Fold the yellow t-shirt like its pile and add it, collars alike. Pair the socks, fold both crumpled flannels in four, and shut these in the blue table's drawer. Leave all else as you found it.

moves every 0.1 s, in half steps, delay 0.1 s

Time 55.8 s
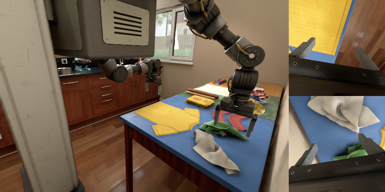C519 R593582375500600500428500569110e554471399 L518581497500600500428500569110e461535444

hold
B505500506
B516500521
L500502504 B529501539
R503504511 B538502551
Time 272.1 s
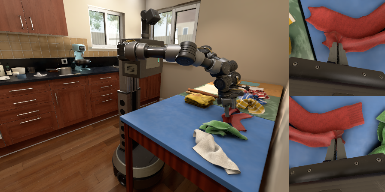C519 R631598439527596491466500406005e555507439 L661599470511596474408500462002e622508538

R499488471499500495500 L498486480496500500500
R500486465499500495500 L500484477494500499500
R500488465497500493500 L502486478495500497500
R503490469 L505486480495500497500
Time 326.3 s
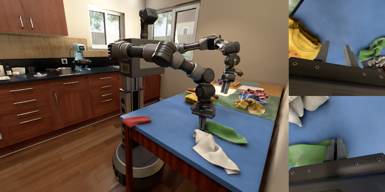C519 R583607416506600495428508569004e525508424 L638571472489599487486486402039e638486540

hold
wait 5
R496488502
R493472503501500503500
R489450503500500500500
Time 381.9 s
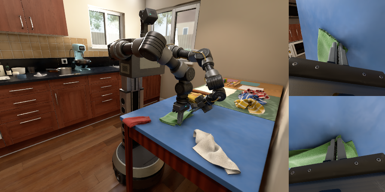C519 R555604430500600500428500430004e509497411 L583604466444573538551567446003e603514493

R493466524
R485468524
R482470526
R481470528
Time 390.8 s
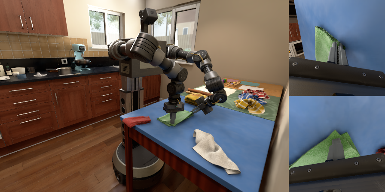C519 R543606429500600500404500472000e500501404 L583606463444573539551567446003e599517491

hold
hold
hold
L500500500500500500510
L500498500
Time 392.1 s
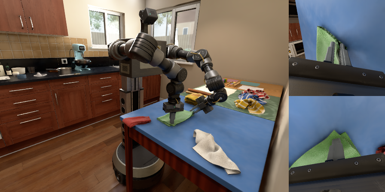C519 R543606429500600500403500475000e499501404 L583604463444573539551567446013e600516491

R500502500497500501540 L509498494
R500500500497502501540 L517492484498500499500
R500494500500504500540 L527482474493502496500
R500488500500506500535 L535472470489500491500
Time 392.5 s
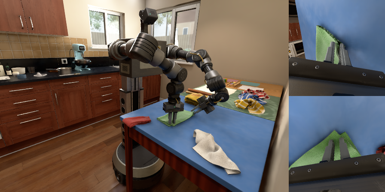C519 R543606429500600500403500476029e499501404 L586603460445574538551566445013e598515490

R500484500500510500500 L535468477488500486500
R501480503500516500500 L530466485486500485500
R501480503500524500500 L525466497486500485500
R499484506500530500500 L523466500486500485500
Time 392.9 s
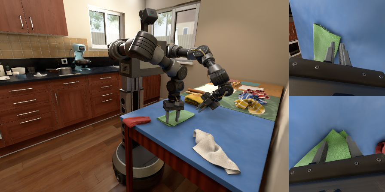C519 R543603429500600500401500486050e499499404 L592596457452582531557555440013e603507493

R499488509500534500500 L520470505486500485500
R500488512500534500500 L519472507486500485500
R500490512500534500500 L520474510487500487500
R499492513500532500500 L522474511487500487500
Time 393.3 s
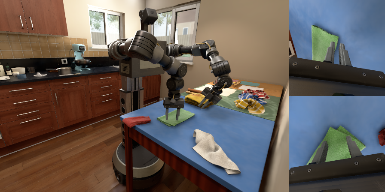C519 R543600431500600500400500509050e498499404 L596591458461589522562543435013e612498500

R501492514500532500500 L523474512487500487500e538458542
R501494514500534500500 L523474512486500485500
R501496514500534500500 L524474515488500486500
R501498514500534500500 L526474516487500487500
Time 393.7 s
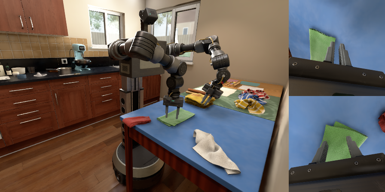C519 R543599433500600500405500531050e499500404 L601586461470594514566531432013e619491508

R501498514500532500500e509500505 L528474515482504491500
R499502513500532500500e507500504 L530476516480506495500
R499504513500532500500 L534474518478508498500
R500506512502534501500 L536474522477508500500
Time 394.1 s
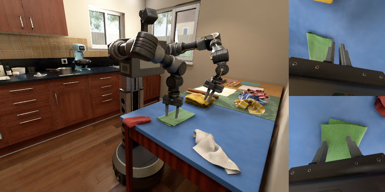C519 R543599436500600500414500551050e500500405 L607581464475597502565519426013e627486519

R502508513502534501500 L539474524475508499500
R502510513500532500500 L541474525475508499500
R502512513500528500500 L538478526479506499500
R501510510500526500500 L535480523482506499500
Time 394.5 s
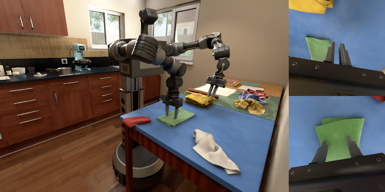C519 R543601438500600500427500569050e501503405 L615576468475596488561506421013e635484535

R500508507500520500500 L527486517487504499500
R500506504500514500500 L519490511491504499500
L510494506496502500500
hold
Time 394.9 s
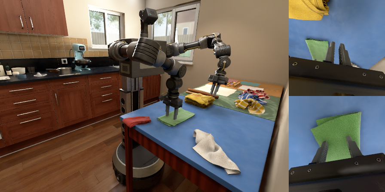C519 R543602439500600500435500576050e502505405 L619574471475595482559500419013e638483542

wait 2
R499502502
R501506503
R501510505
R502512508
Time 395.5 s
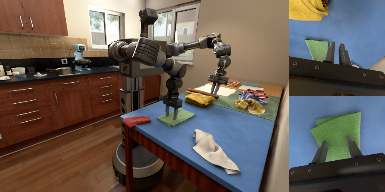C519 R544603440500600500435500576050e502506406 L619574471475595482559500419013e638483542

R502514508498500499500
R500514507
R501510505
R500506504
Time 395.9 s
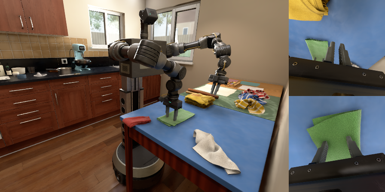C519 R544606441500600499435500576050e504508407 L619574471475595482559500419013e638483542

R501504503
hold
hold
R500500500
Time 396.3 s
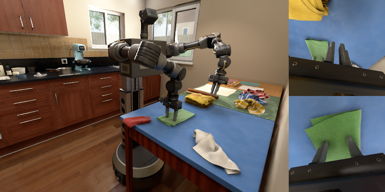C519 R544607442500600499435500576050e504508407 L619574471475595482559500419013e638483542

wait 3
R500502500
hold
hold
R500502500
hold
hold
R499502495
R495502485
R489502472
R482502461501500498500
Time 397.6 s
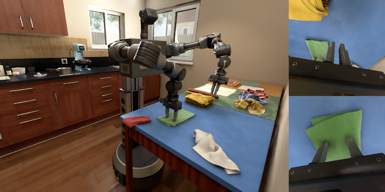C519 R543607439500600499435500576050e502508406 L619574471475595482559500419013e638483542

R475502452503498499500
R472502450
R468502453500498500500
R467502454500496500500
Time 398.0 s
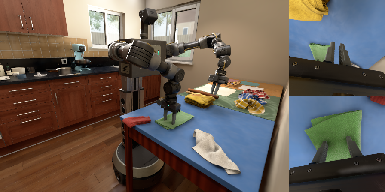C519 R538607430501600501434500575050e493508401 L619574471475595482559500419013e638483542

R464502455
R464502455499498502500
R461504456499498502500
R461502456
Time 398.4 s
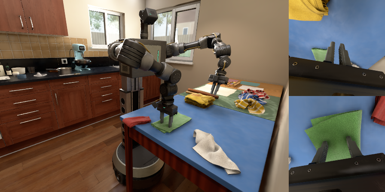C519 R532607422500600500432500574050e485507397 L619574471475595482559500419013e638483542

R460502457500498500500
R459504459500498500500
R459504459500498500500
R459502459
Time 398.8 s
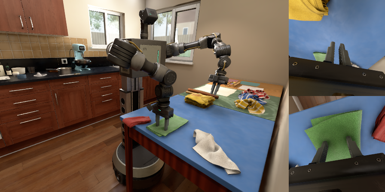C519 R524607414501600501431500573050e475507394 L619574471475595482559500419013e638483542

R463502461499498502500
R467504466
R473504472
R477504477
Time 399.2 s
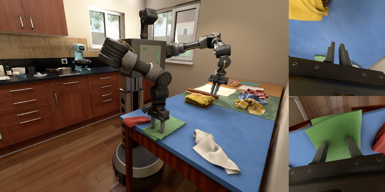C519 R518607408501600500431500572050e468507393 L619574471475595482559500419013e638483542

R483502485
hold
hold
R498504499
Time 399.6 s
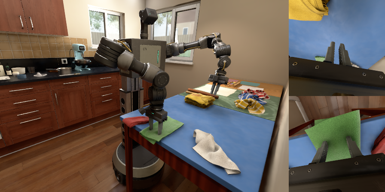C519 R517607406500600500431500572050e466507393 L619574471475595482559500419013e638483542

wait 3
R497484498500492500516
R497468498500484500500
R496462495498476499500
R494468494498472496500
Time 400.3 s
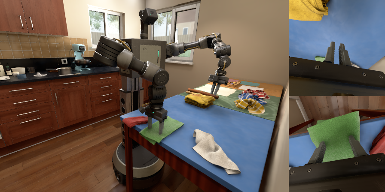C519 R516603406501600500426500567066e464503393 L619574471475595482559500419013e638483542

R494474491496468491500
R493478489497468489500
R491482488497466489500
R489484487496466491500e459488498
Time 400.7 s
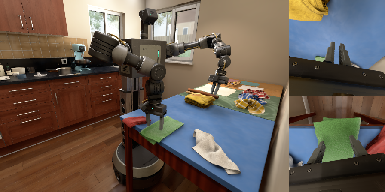C519 R515598404506600499414506550066e457501392 L619574471475595482559500419013e638483542

R487486487495466490500e458488500
R489488487495468490500
R488490486497468489500
R488492486497468489500
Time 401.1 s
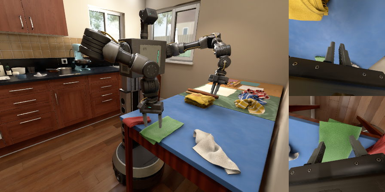C519 R513595401514599498405514529066e449499392 L619574471475595482559500419013e638483542

R486494485497466489500
R488496486496466488500
R489496487497468489500
R490498489498470487500
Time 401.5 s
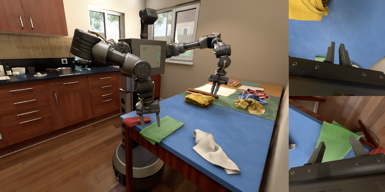C519 R510594398521598500403521506066e439500393 L619574471475595482559500419013e638483542

R490500489503472483500
R488504488506474478500
R489504487508476475500
R488506486508478475500
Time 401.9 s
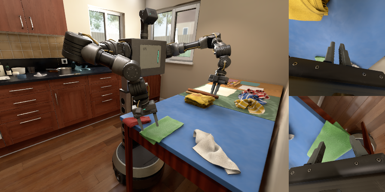C519 R508595396532594507406533488066e428503395 L619574471475595482559500419013e638483542

R488510486508478475500
R488512486508476475500
R488514486508476475500
R488514486508476475500
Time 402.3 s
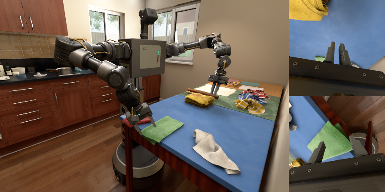C519 R506596393546587518416549477066e420508398 L619574471475595482559500419013e638483542

R489514487508478475500
R488516488508478475500
R492516490508476475500
R492516493507476476500e516514493
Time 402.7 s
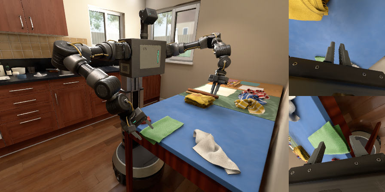C519 R504600391556577531430564468066e419512398 L619574471475595482559500419013e638483542

R496516495509476477500e522518495
R497516498510478476500e526522492
R500518500515482476500e526536495
R502516501518486474500
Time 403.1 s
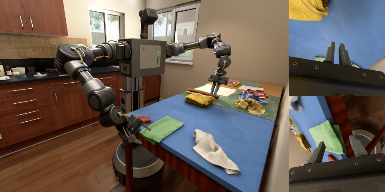C519 R503603390562565545448576462066e423516397 L619574471475595482559500419013e638483542

R502518501521490473500
R502520501520492475500
R502518501518492478500
R502514501517492480500
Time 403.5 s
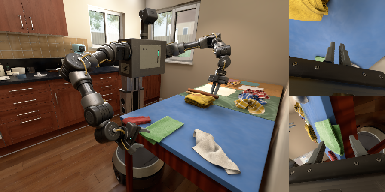C519 R503606390567547557464588470066e429527397 L619574471475595482559500419013e638483542

R501512503512494484500
R502510504509496489500
R502504501
hold
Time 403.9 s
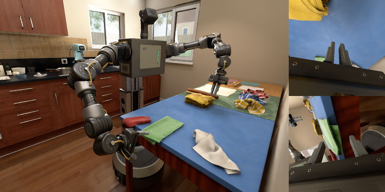C519 R503609390569535563474594476066e433534398 L619574471475595482559500419013e638483542

hold
hold
R504500505502502497500
R510500511505502496500
R517502518507500492500
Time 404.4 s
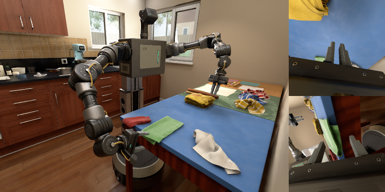C519 R504609391570533563476594477066e432535399 L619574471475595482559500419013e638483542

R526500523508500491500
R527500528508500491500
R527498525507502492500
R523498523506500494500
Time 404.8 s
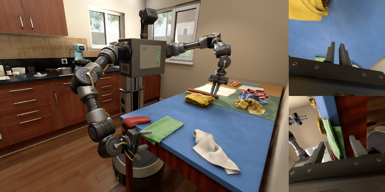C519 R509609395572526565481596482066e433539400 L619574471475595482559500419013e638483542

R521498520505500496500
R517498515
R513500510501500498500
R506500506501500498500
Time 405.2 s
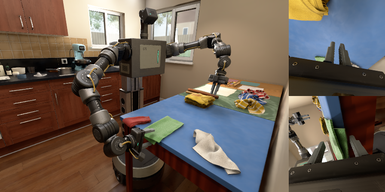C519 R513608398572523565483597485066e433541401 L619574471475595482559500419013e638483542

hold
hold
hold
hold
R500500500500500500460
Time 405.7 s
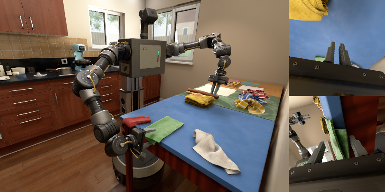C519 R513608399572522565484598485066e433541401 L619574471475595482559500419013e638483542

R500498500500500500460
R498496499500500500460
R498496499500500500460
R498496499499500502469
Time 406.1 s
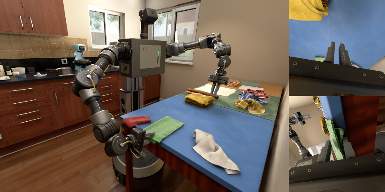C519 R513608399572522565484598485017e433541401 L619574471475595482559500419013e638483542

hold
R498498499
R500498500
hold
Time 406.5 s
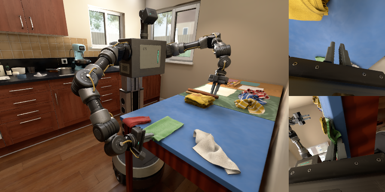C519 R513607398572523565483597485005e433540400 L619574471475595482559500419013e638483542

R500498500
hold
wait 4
R500492500495498504500
R502484501489498510500
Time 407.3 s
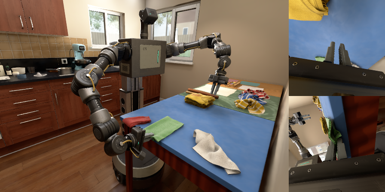C519 R513607399572523565483597485005e433539400 L619574471475595482559500419013e638483542

R503472502483496516500
R504466505480496521500
R506464506477496526500
R506464509476496528500
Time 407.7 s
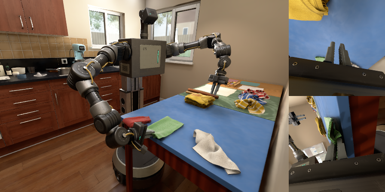C519 R513602399567538564473593474005e430526397 L619574471475595482559500419013e638483542

R510464511476496525500
R511466513476498525500
R514466515476498525500
R517466518475498527500
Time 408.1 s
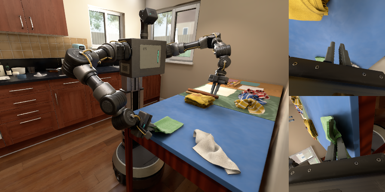C519 R515595401558558557458581459005e430514395 L619574471475595482559500419013e638483542

R521470520476500525500
R522472522476500525500e526450492
R523474523476500525500e536448491
R523474523476500525500
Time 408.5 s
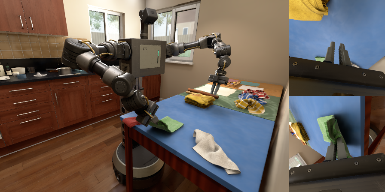C519 R519589405547575546446566447005e434504394 L619574471475595482559500419013e638483542

R525478524476500525500
R526482527476500525500
R527484528477500526500
R529486529475500527500
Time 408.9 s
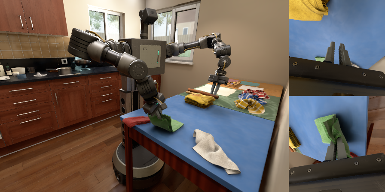C519 R524585410534588532437547438005e446496393 L619574471475595482559500419013e638483542

R528490527475500527500
R527494528476498525500
R529498529476500525500
R529502529476500525500
